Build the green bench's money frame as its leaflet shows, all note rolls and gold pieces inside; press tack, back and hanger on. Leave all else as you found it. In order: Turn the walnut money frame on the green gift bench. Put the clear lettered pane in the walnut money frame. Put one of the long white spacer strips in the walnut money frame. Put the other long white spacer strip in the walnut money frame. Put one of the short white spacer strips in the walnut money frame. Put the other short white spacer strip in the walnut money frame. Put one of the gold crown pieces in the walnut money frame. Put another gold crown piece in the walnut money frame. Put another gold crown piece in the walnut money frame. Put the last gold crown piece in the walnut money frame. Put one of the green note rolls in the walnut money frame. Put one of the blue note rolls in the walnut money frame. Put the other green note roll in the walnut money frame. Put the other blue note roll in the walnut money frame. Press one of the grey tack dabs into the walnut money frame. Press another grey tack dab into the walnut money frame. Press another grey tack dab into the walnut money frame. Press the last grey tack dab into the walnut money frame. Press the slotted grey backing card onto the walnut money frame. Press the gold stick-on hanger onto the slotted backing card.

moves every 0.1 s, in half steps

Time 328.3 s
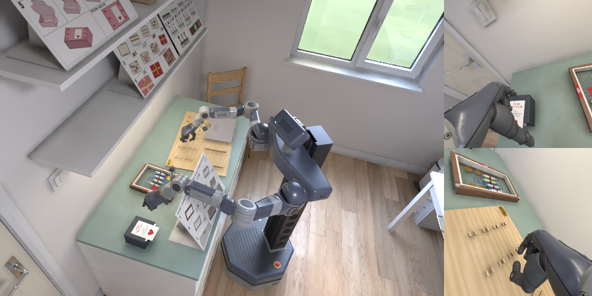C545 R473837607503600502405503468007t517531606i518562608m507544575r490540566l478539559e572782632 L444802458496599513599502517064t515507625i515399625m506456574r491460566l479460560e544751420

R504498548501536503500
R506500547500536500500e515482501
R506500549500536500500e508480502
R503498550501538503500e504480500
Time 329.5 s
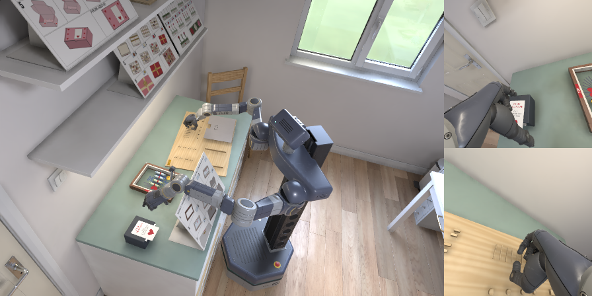C545 R474838640501600501413500549007t517531606i518562608m507544575r490540566l478539559e575774632 L444802458496599513599502517064t515507625i515399625m506456574r491460566l479460560e543751420

R504500548502538501500
R505500546501538503500
R505502546501536503500
R506502547502536501500
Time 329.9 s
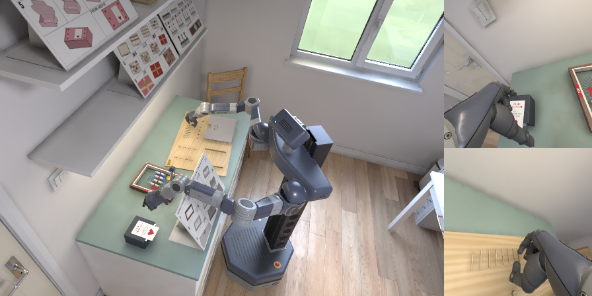C545 R475838651500600501430499572008t517531606i518563608m507544575r490540566l478539559e572774632 L444802458496599513599502517064t515507625i515399625m506456574r491460566l479460560e543751420

R504500548502536501500
R504500548502536501500e469496496
R505500546502536501500
R505500546502536501500
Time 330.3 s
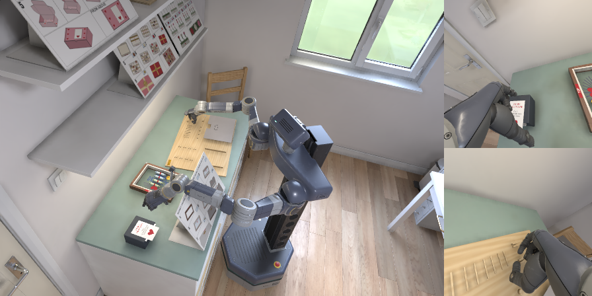C545 R475839662500600502453498588008t517531606i518563608m507544575r490540566l478539559e566774631 L444802458496599513599502517064t515507625i515399625m506456574r491460566l479460560e543750420

R504502548502536501500
R506500549504536502500
R505500546502536501500
R505502546502538501500t500499500
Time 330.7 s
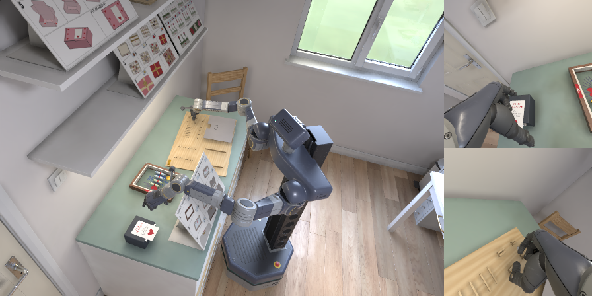C545 R476840673500600503479497598008t517531606i518563608m507544575r490540566l478539559e559776630 L444802458496599513599502517064t515507625i515399625m506456574r491460566l479460560e544751419

R505502546502538501500
R505500546502534501500
R504500539502528501500
R504500529502522501500
